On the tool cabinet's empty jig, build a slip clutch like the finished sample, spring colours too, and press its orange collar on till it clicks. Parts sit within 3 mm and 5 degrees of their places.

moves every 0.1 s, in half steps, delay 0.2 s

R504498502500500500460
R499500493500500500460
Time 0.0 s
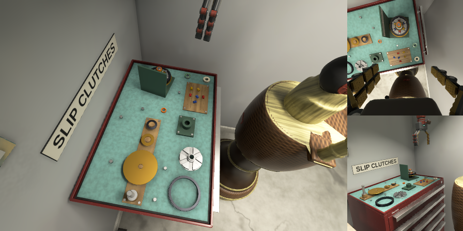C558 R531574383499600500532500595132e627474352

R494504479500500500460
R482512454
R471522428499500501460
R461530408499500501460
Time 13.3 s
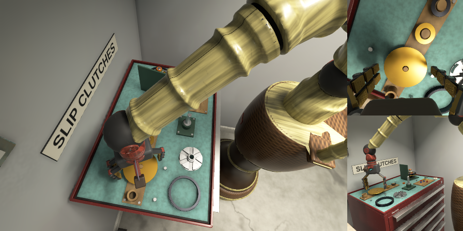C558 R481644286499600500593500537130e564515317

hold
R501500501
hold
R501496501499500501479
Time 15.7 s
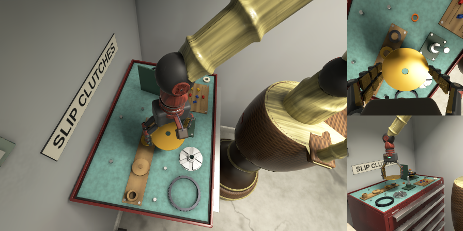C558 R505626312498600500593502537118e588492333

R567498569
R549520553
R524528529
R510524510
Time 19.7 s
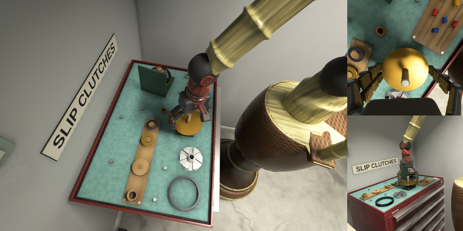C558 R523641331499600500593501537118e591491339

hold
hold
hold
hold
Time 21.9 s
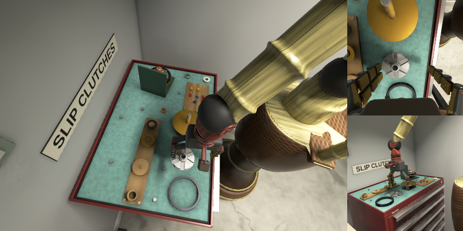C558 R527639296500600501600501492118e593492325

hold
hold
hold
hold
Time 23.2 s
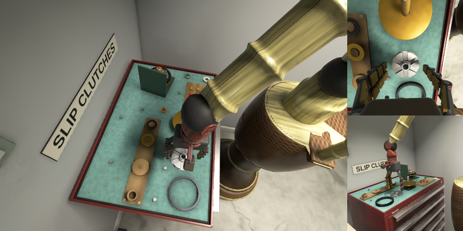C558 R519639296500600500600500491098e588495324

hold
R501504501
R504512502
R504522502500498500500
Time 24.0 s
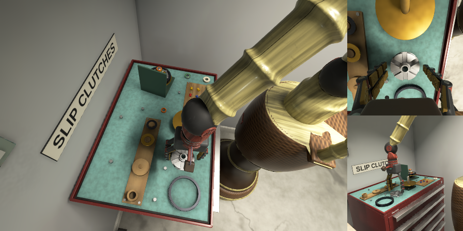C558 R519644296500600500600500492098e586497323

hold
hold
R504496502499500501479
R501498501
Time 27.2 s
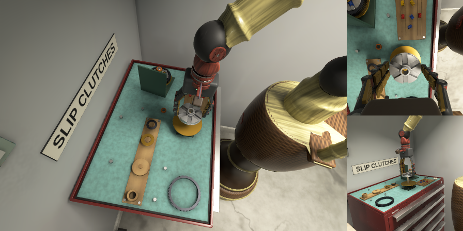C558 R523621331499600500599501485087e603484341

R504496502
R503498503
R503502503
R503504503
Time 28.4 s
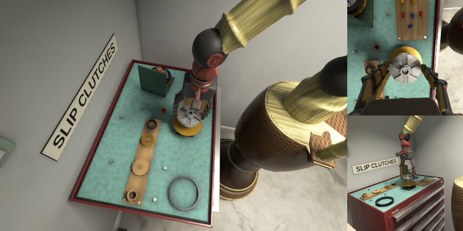C558 R523626331499600500599501485087e601485341

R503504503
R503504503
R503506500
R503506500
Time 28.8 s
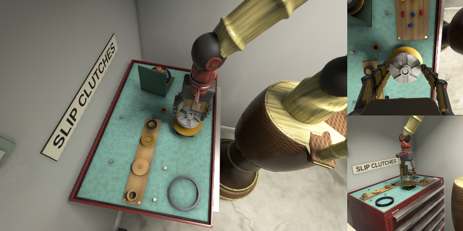C558 R523628331499600500599501485087e600486341

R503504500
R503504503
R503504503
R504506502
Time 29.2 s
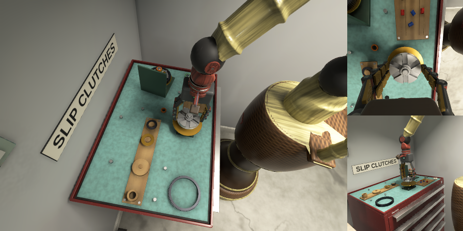C558 R523631331499600501599501485087e598487340

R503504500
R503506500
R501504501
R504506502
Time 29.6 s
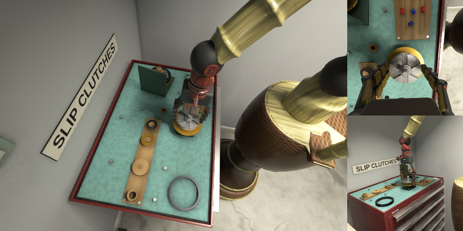C558 R523633331499600501599501485087e597488340

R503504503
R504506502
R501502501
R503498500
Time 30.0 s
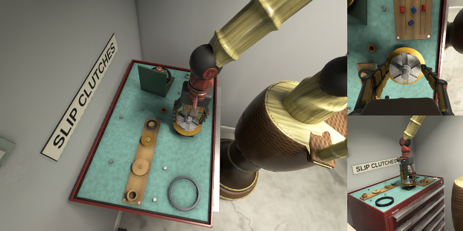C558 R523635331499600501599501485087e595488340

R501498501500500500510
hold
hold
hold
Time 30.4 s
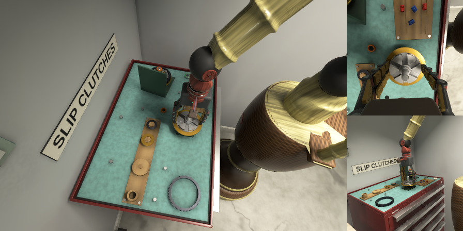C558 R523636331499600501599501485087e594489340

hold
Re489496500
hold
R504498502
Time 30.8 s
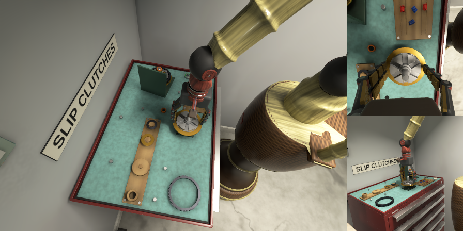C558 R523636331499600501599501485097e594489340

hold
hold
R504488502
R504478507
R505468523
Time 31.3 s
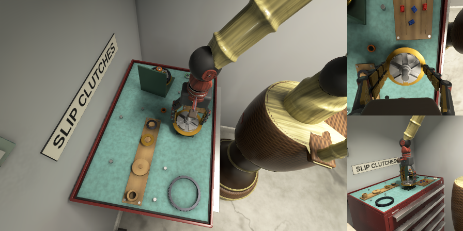C558 R523636331499600501599501485097e594489340

R507468543499502501500
R510480564
R514494580500502500460
R514506585501502499460
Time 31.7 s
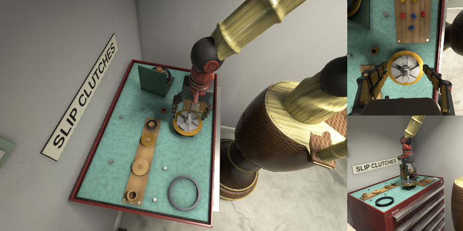C558 R524631335499600500599501485097e598486342

R512508587501504499460
R512510587
R512510587500502500460
R511518574501502501460
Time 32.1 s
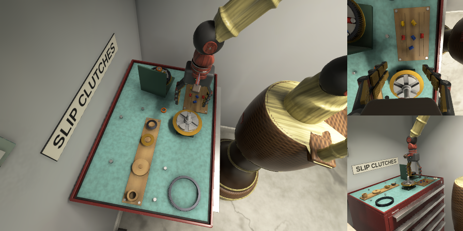C558 R526632352499600500599500483093e599486348

R509524560501502501460
R507526534503502500460
R504520516503500500460
R503510503503500500465
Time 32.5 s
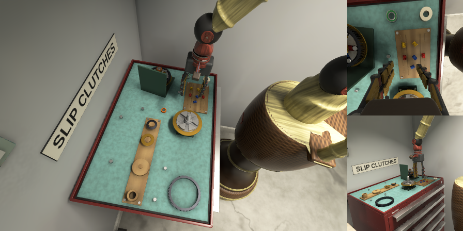C558 R528636367499600499598501481059e597488355

hold
hold
hold
R501500501499504501500
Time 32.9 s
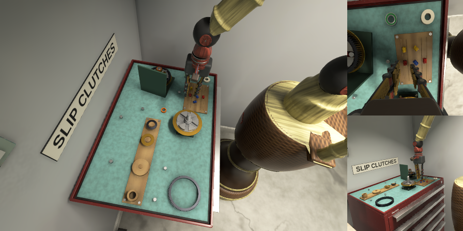C558 R528639369500600501598501481023e595489356

R501502501499506501500
R501510501500510500500
R501516501500512500500
R500522500
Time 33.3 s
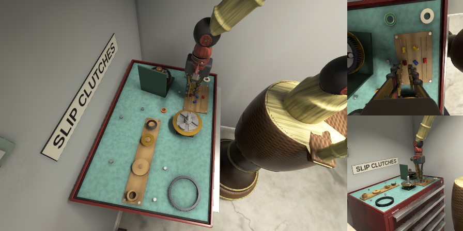C558 R528640369499600500598501479015e595489356

R503518500
R504510502
hold
hold
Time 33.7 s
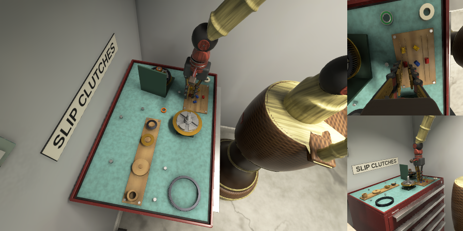C558 R528644369500600500597501474015e592491356

R503496500500500500493
hold
hold
hold
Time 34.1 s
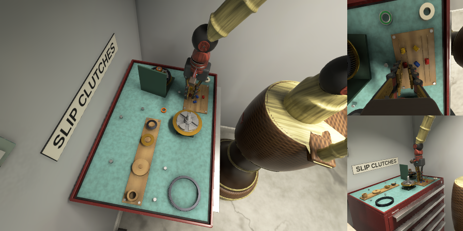C558 R528645369499600500597501474015e592492356

hold
hold
hold
hold
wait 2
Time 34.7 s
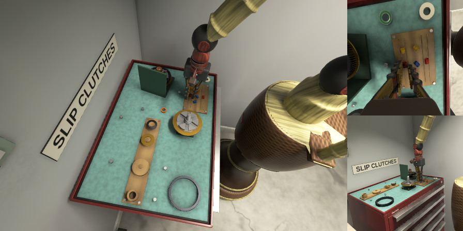C558 R528645369500600500597500474012e591492356

hold
hold
R500484500
R500466494
R501444475500496500500
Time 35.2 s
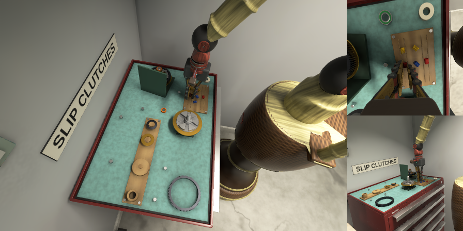C558 R528644369500600500597500474011e591492356

R500430450
R493426428500494500500
R492434412500494500500
R489438406499494499500
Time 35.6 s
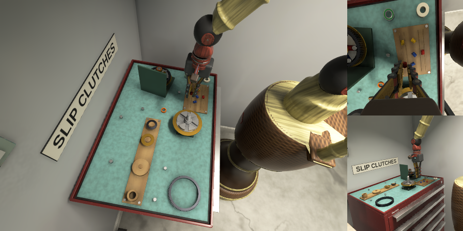C558 R527633362499600501597501476011e598487353

R489440406497494500500
R489440406497494500500
R491440408497494500500
R492448409
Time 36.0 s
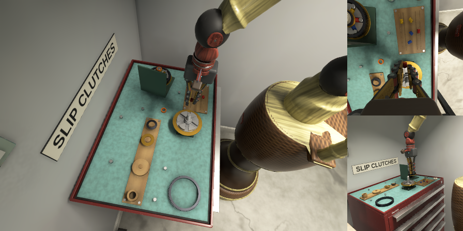C558 R524621342499600501598501480011e604483346

R490464416497496500500
R495502439499496499500
R497542465499496499500
R500576489
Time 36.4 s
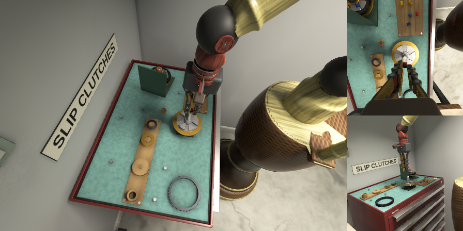C558 R522612324499600501599501484011e607481340

R501586499
R504570502
R506546500
R506518500
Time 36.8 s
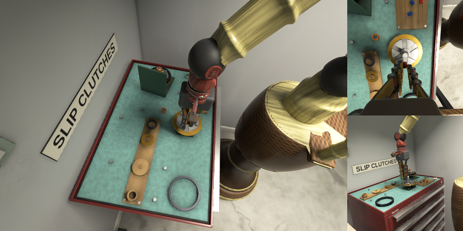C558 R521627321500600500599500485011e599486337

hold
hold
hold
R501504501
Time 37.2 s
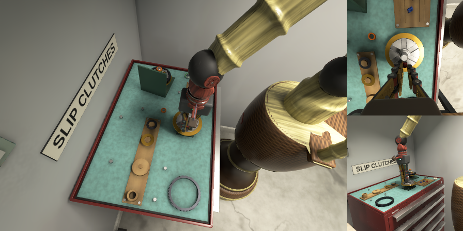C558 R522632321500600500599500485011e596488336

R501508501
R501506501
R501500501499500501510
R504498502499500501507
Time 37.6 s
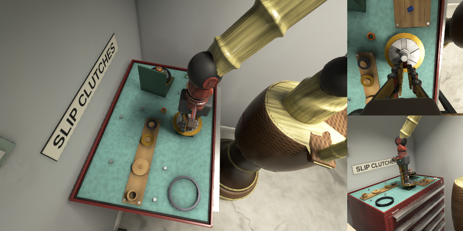C558 R522633321500600500599500485011e595489336

R504496502
hold
hold
hold
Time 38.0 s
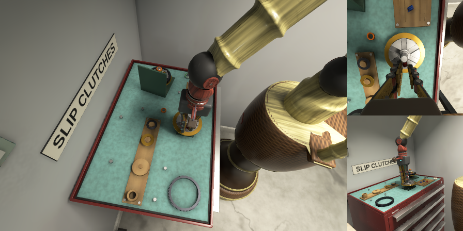C558 R522633321499600500599501485018e595489336

hold
hold
R503482503
R503464503
R503434503
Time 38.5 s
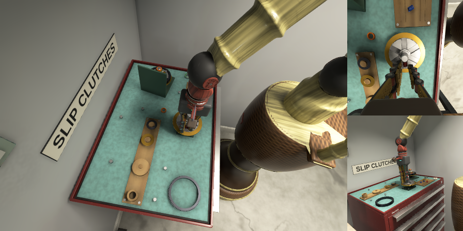C558 R521633321499600500599500485018e595489336

R507414510500500500504
R507408534
R510424564
R514460591501502499500
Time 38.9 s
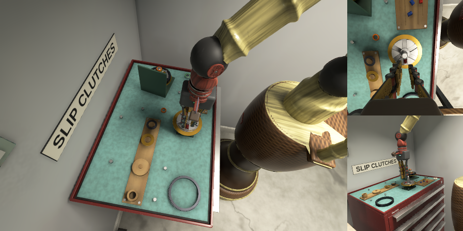C558 R522622322499600500599501485018e602484338

R516494605
R517522610501502499500
R516532608
R517540607
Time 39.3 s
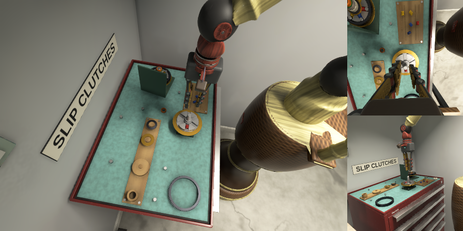C558 R524613338499600500599501484022e609481344

R519544605
R519548605503502500500e465514536
R516550600e459516538
R514560585
